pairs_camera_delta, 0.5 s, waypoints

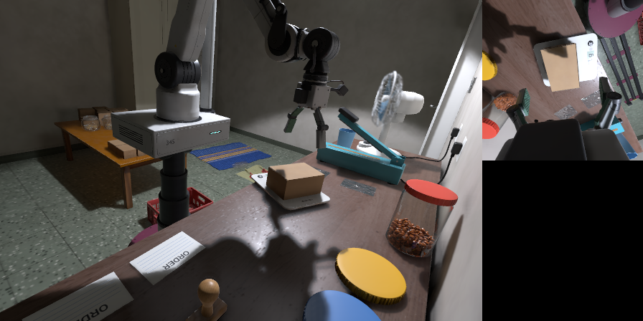R 178 -60 711, -10 92 38, -43 -38 82, 126. Camera 376, 10 -92 -38

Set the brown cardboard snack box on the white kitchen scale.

done
